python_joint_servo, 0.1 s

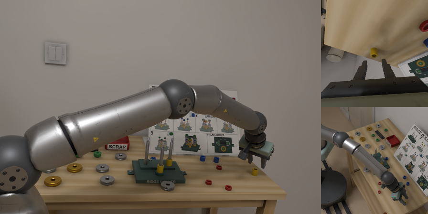R joints 25 65 6 46 10 37 -27, 825 -280 894, 57 -3 -82, 6 100 0, 40. Torso joints 493. Base. Camera -213 -494 1319, 81 53 -25, 57 -81 12
arm.servo_j([0.432, 1.139, 0.104, 0.796, 0.182, 0.637, -0.469])
arm.gripper.move(0.040)
torso.move(0.493)
base.move(0.000, 0.000, 0.000)

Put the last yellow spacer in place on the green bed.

arm.servo_j([0.430, 1.162, 0.103, 0.794, 0.182, 0.616, -0.469])
